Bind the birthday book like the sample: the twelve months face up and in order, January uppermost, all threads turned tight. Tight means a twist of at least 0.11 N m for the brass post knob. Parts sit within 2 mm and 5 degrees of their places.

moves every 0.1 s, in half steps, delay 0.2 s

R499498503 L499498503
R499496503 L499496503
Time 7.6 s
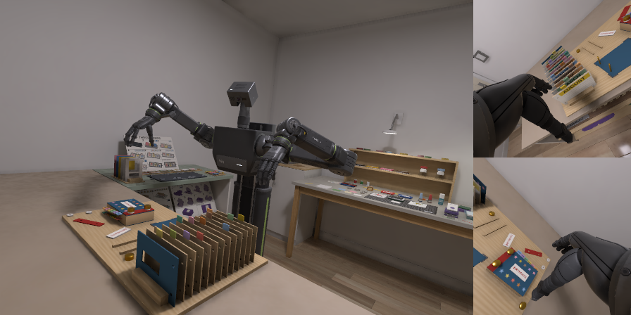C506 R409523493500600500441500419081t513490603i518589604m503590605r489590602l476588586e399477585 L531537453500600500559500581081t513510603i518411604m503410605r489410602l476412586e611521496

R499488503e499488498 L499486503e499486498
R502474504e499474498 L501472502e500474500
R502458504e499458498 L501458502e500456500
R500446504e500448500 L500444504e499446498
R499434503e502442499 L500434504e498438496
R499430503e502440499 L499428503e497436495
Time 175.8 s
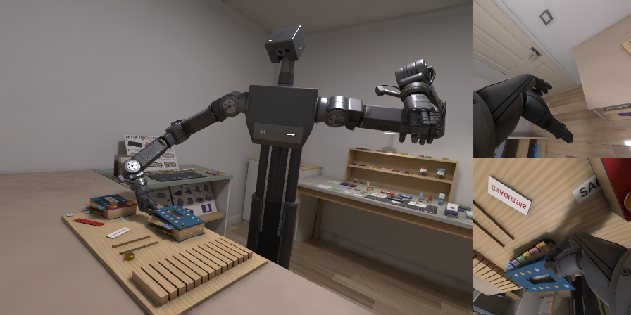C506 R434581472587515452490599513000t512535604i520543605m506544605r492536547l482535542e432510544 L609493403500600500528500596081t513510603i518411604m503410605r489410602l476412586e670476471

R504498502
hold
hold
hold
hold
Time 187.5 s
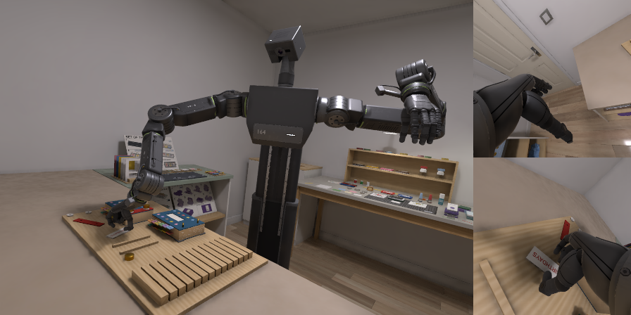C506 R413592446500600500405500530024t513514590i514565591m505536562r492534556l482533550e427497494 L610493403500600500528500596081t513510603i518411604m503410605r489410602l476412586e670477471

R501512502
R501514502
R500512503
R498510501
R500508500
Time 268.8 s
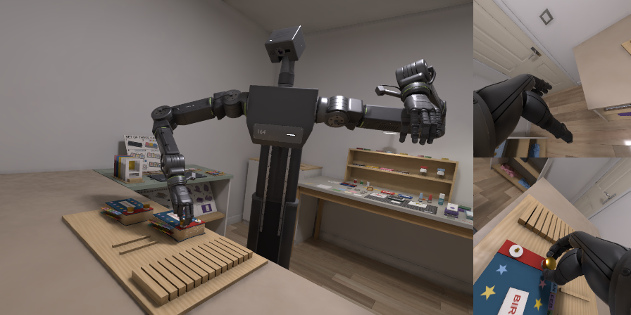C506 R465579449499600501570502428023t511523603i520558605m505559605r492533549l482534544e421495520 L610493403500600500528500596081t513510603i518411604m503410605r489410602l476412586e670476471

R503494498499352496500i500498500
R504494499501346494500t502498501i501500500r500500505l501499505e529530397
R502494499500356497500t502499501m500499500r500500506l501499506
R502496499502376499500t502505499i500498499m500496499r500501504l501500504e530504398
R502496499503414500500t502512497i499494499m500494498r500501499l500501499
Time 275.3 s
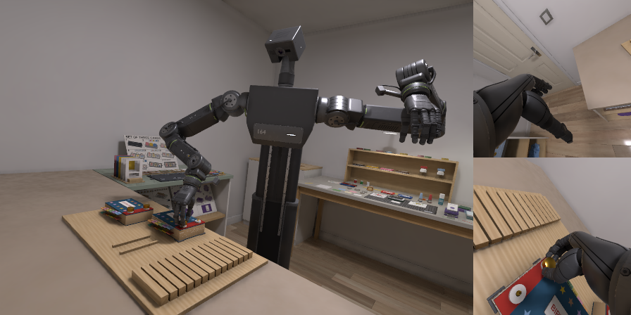C506 R466579448501600500453501412020t512524604i520556606m504557605r492536547l482535543e432516528 L610493403500600500528500596081t513510603i518411604m503410605r489410602l476412586e670476471

R498500504500428503500t500499500i500501500
R498500504500384500500m500501500
R498498504500368500500m500499500
R495496504499370498500t500498500i500501500r500500502l500500501
R496494501499380498500t501498500r500498503l500499503
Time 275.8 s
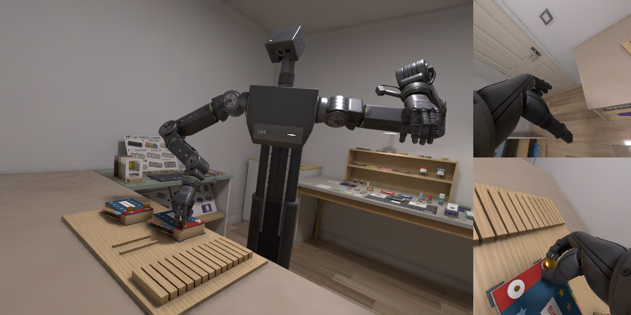C506 R467579449500600502496502400023t511523604i519557606m504559606r492535548l482535543e427507529 L610493403500600500528500596081t513510603i518411604m503410605r489410602l476412586e670476471

R494494499498390497500m501499500
R493494498496398498500r500500502l500500502
R493496498497404500500r500500501l500500501e491474449
R496496498499392498500
R499496498499374498500r500500501
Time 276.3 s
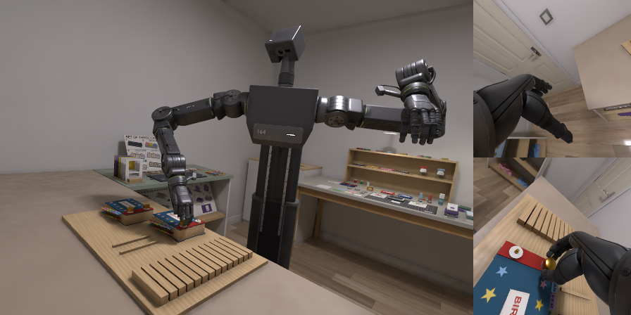C506 R466579449499600501568502427025t512521604i520558606m505559606r492534551l481534546e422496521 L610493403500600500528500596081t513510603i518411604m503410605r489410602l476412586e670476471

R503494498500354497500l501500501
R504494499501346494500m500499499r500500503l501499503e528534400
R503494498502354496500t500501500i500498499m500498499r500500503l501499503
R502496499502372499500t501506499i500496499m500496499e532510397
R502496499502406499500t501511498i500494499m500495499r500501498l500500499
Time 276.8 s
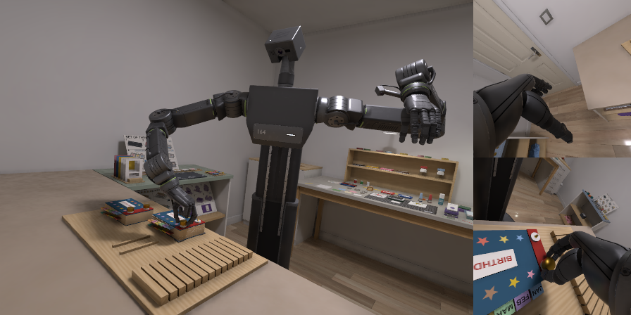C506 R466579448500600500599500515024t512521604i520558605m505558605r492533554l482533549e425501505 L609493403500600500528500596081t513510603i518411604m503410605r489410602l476412586e670476471

R500498500501444502500t500501500i500501500m500501500r500500501l500500501e515492448
Rt499505499i500499500m500499500r499500500l500500501
R500498503t499511497i499496499m500496498r500500498l500500498
Rt500514496i499493498m500494498l501500498
Rl501500498
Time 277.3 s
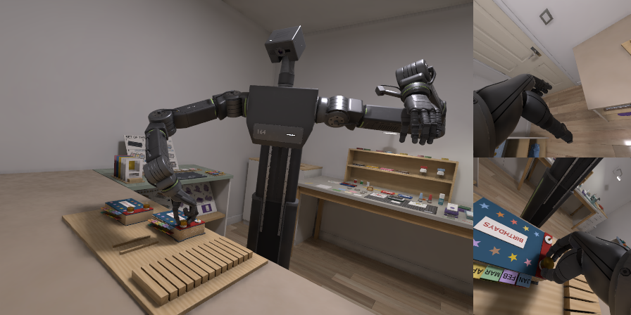C506 R466579448500600500584500554020t513523604i520556605m505556605r491534554l482533549e428500495 L610493403500600500528500596081t513510603i518411604m503410605r489410602l476412586e670476471

Ri499493498m500494498r500500498l501500498
R501498502500508500500t501513496r500500498
R500498503500520500500r500500498l500500498e494490505
R500500503499548498500
R500500503499582498500r500500498l500500498
R500500503499616498500
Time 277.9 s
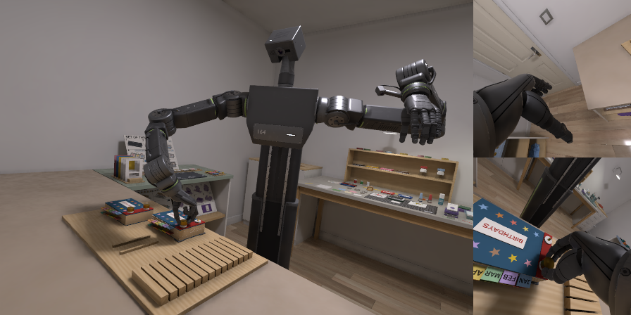C506 R466579448499600500587500549019t513524604i520556605m505555605r492534550l483533545e427499496 L610493403500600500528500596081t513510603i518411604m503410605r489410602l476412586e670476471

R500498503500638500500
R498498504499638498500
R500498503499626498500r500501499l500501499e478466570
R500500503499614498500
R502498503499604498500e493486546
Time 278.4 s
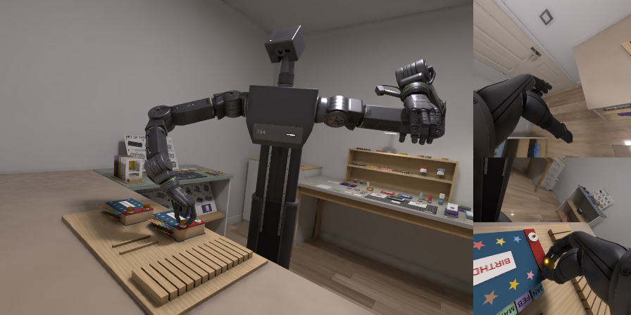C506 R465579448499600501595501469019t512524604i520555605m505555605r492534549l482533544e422495513 L610493403500600500528500596081t513510603i518411604m503410605r489410602l476412586e670476471

R504498505498598497500
R505498504498592497500r499501499l500501500e508532559
R504498505496598498500
R502500503497612500500
R501498502497630502500
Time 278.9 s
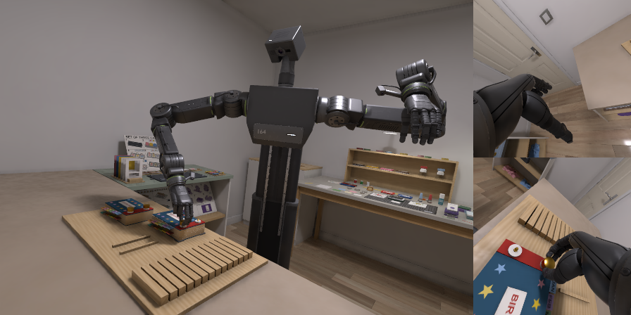C506 R466579449500600502550502414018t511525604i519555605m505556605r492535547l482534543e422496523 L609493403500600500528500596081t513510603i518411604m503410605r489410602l476412586e670476471

R502498499497640502500t505512497m500491498r500501500
R500498500495638504500t504508498i500496499m500494498
R500498500495612504500t501503500i500499500m500498500r500500499e549584488
R500498503497574502500t499500500i500501500m500501500r500499500
R501498502498512501500t499499500i499501500m500502500
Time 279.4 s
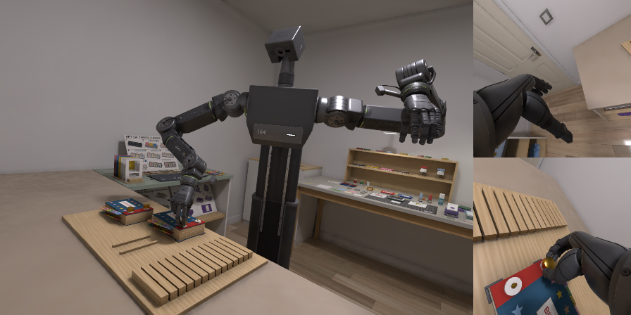C506 R466579448501600501464501407019t511524604i520555605m506556605r491536547l482535543e430513526 L610493403500600500528500596081t513510603i518411604m503410605r489410602l476412586e670476471

R500500503498456501500
R500500503501404502500
R498500504500374500500
R496498505500368500500
R495496504499374498500
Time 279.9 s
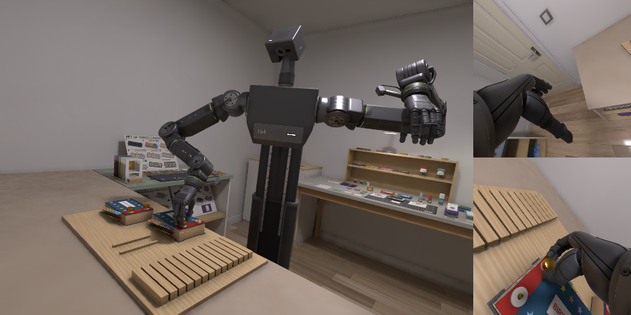C506 R466579448500600501475501403023t510523604i519557605m506559605r492535547l482535543e427507527 L610493403500600500528500596081t513510603i518411604m503410605r489410602l476412586e670476471

R496494501498386497500
R496494498498398497500e478442449
R493494498496406498500m500499499
R492494496497406500500
R495496496500390500500
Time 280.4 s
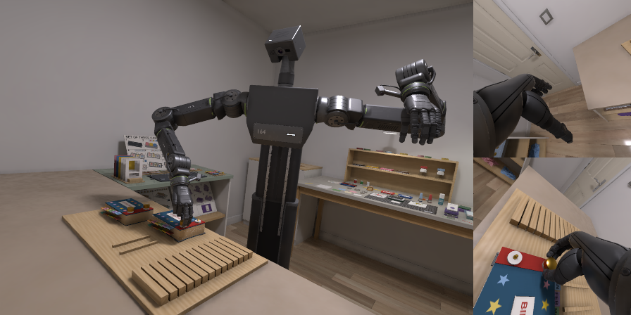C506 R466579449499600501556501417022t510523604i519557605m506559605r492535547l482535543e421494520 L610493403500600500528500596081t513510603i518411604m503410605r489410602l476412586e670476471

R500496497500370497500i500498500m500499500
R504494499499352496500
R504494499501346494500t502501501i501500500m500500501r500499508l500498507
R503494498500358497500t503502500i500499500m500499500e534528400
R502496499502380499500t503508498i500497499m500497499r500500505l500499504e532512407
